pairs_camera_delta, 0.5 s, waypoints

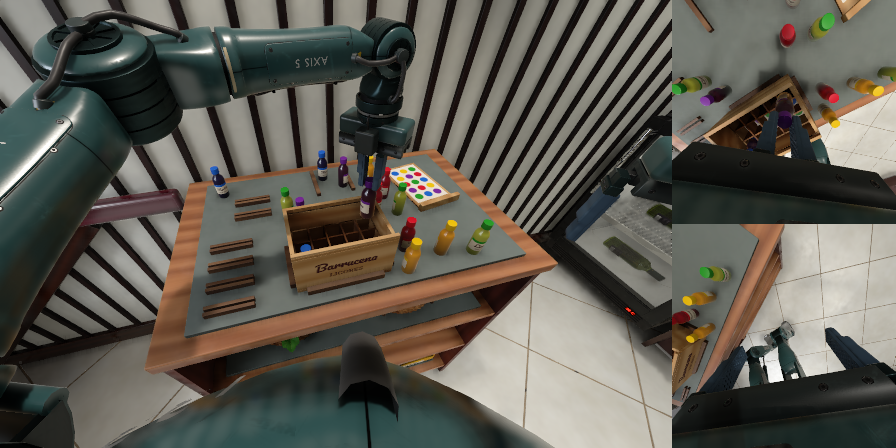R 361 29 304, 0 71 71, 86 35 -36, 110. L 64 -82 480, 0 70 71, 87 36 -35, 18. Base. Head 5 45. Camera 467, 0 -71 -71

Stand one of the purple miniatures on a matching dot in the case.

L: position x=+0 y=+44 z=+45 rotation rx=+0.0 ry=-0.2 rz=-0.3 grip=-18 | base forward=+0 left=+0 turn_left=+0.0 | head pan=-0.1 tilt=+0.0
